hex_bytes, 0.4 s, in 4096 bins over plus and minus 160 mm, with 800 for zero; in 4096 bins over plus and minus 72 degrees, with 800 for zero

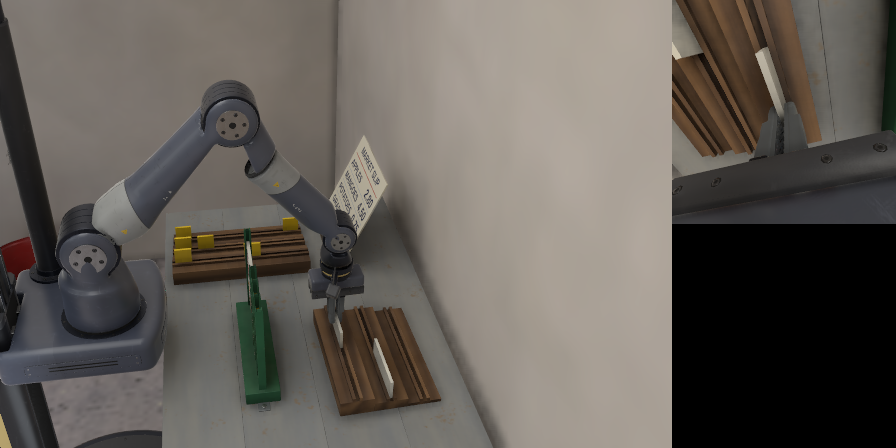R 18 1063 1235, 0 100 0, -98 0 -21, 5. Base. Camera 1135, 1 55 83, 100 -2 0

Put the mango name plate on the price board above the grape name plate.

7ED83E5167FF801885FFF800800800
